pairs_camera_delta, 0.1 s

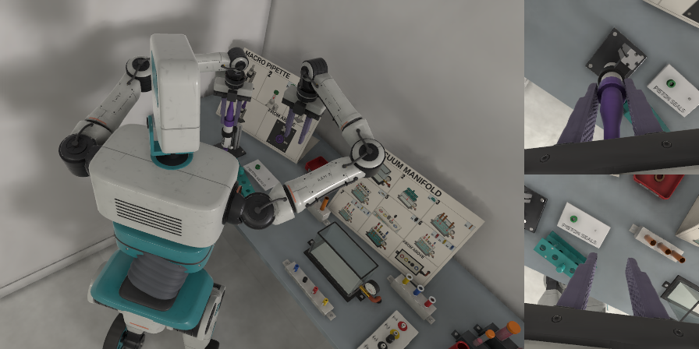R 107 -127 1344, -16 66 74, 85 47 -24, 42. L -121 -198 1491, -16 65 74, 98 17 7, 36. Base. Camera 1154, 16 -66 -74

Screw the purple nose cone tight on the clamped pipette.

R: position x=+0 y=+0 z=+0 | L: position x=+1 y=+1 z=-1 rotation rx=-0.9 ry=+3.8 rz=+4.2 grip=-10 | base forward=+0 left=+0 turn_left=+0.0
